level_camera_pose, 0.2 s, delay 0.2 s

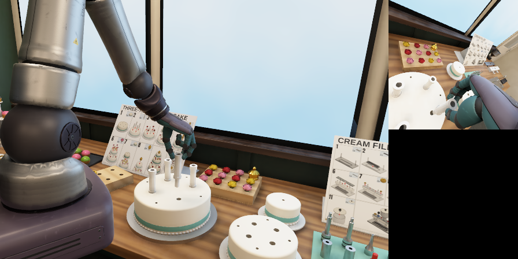R -37 303 782, 0 100 0, 96 0 29, 16, tips 15 32 124, 24 63 125, 6 63 125, -10 43 56, -22 42 51. Base. Camera 1343, 1 28 96, 100 -4 0
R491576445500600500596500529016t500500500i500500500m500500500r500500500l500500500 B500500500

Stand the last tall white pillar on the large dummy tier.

R492584444500600500596500529002t500508498i499496499m501496499l501499501
